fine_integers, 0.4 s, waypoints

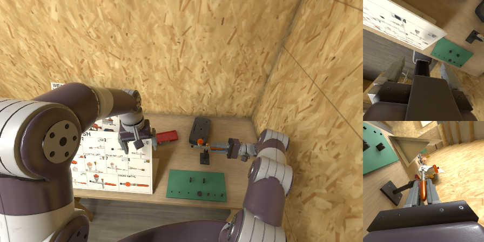R 480 -259 108, 25 97 0, 26 -7 96, 20. L 407 71 291, 0 0 -100, 0 -100 0, 94. Base. Camera 22 -16 812, 68 -12 -72, -17 -99 0
48042,-25881,10848,-5721,-21321,-22168,1966,40707,7103,29104,-31398,3,31,9400,0,0,0

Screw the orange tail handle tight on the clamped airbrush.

48060,-25845,11199,5045,-27241,-25177,1966,40740,7153,29085,-31412,2,19,9400,-6,-3,2
